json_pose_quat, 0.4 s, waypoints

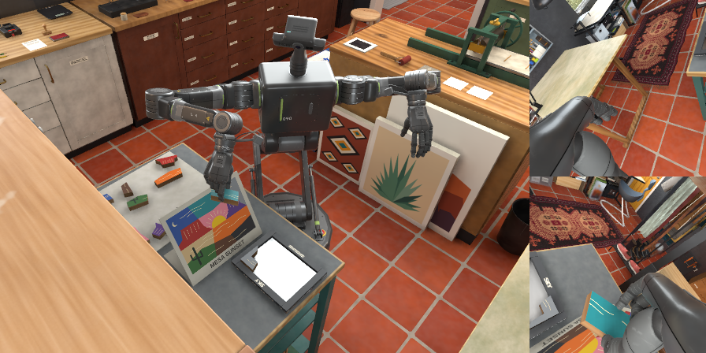R 490 -303 1019, 0 0 -100, 93 -37 0, 24, tips 15 20 124, 15 72 125, 7 45 63, -10 43 56, -22 42 51. L 329 363 1042, 0 0 -100, -100 0 0, 96, tips 15 12 123, 21 -106 124, 4 -106 125, -13 -107 122, -28 -104 102. Base. Camera 1379 -284 1913, -73 9 -68, 11 99 1
{"right": {"position": [0.490, -0.303, 1.019], "rotation": [0.001, -0.828, -0.561, 0.001], "gripper": 0.024, "thumb": [0.015, 0.020, 0.124], "index": [0.015, 0.072, 0.125], "middle": [0.007, 0.045, 0.063], "ring": [-0.010, 0.043, 0.056], "little": [-0.022, 0.042, 0.051]}, "left": {"position": [0.329, 0.363, 1.042], "rotation": [0.000, 0.708, -0.707, -0.002], "gripper": 0.096, "thumb": [0.015, 0.012, 0.123], "index": [0.021, -0.106, 0.124], "middle": [0.004, -0.106, 0.125], "ring": [-0.013, -0.107, 0.122], "little": [-0.028, -0.104, 0.102]}, "base": [0.000, 0.000, 0.000]}

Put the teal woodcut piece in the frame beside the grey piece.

{"right": {"position": [0.571, -0.229, 0.960], "rotation": [0.000, -0.937, -0.350, -0.001], "gripper": 0.009, "thumb": [0.016, 0.034, 0.122], "index": [0.016, 0.059, 0.122], "ring": [-0.010, 0.044, 0.055]}, "left": {"position": [0.330, 0.364, 1.041]}}
